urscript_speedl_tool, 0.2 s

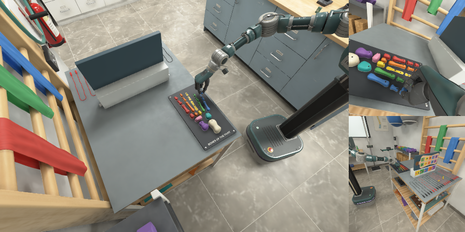R 149 843 635, 4 96 -26, -95 -4 -31, 1, tips 15 34 125, 16 57 126, 7 44 71, -10 41 62, -21 39 57. Base. Camera 1692, -2 88 48, 100 2 0

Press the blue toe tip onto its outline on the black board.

speedl(in_tool([0.001, 0.001, 0.007, 0.01, 0.00, -0.02]), a=5)
rq_move(255)
set_thumb([0.000, 0.000, 0.000])
set_index([0.000, 0.000, 0.000])
set_middle([0.000, 0.000, 0.000])
set_ring([0.000, 0.000, 0.000])
set_little([0.000, 0.000, 0.000])
set_base([0.000, 0.000, 0.00])
